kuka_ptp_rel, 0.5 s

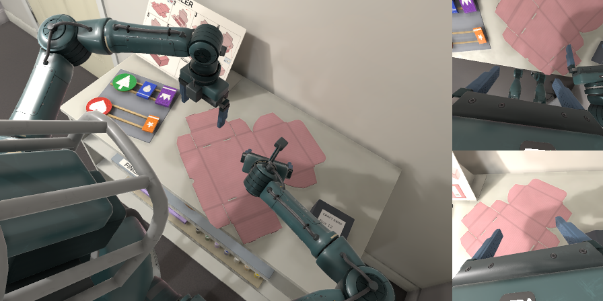R joints 91 37 -103 112 40 -60 73, 551 -82 176, 70 20 -68, 32 -95 5, 110. L joints 112 28 -93 89 109 -98 62, 469 106 323, 0 0 -100, 0 -100 0, 110. Torso joints 423. Base. Camera 65 -217 968, 46 26 -85, 62 -78 9

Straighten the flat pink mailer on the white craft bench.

R: PTP_REL {A1 -5.34, A2 -7.54, A3 3.42, A4 -6.14, A5 16.15, A6 -17.09, A7 22.11}
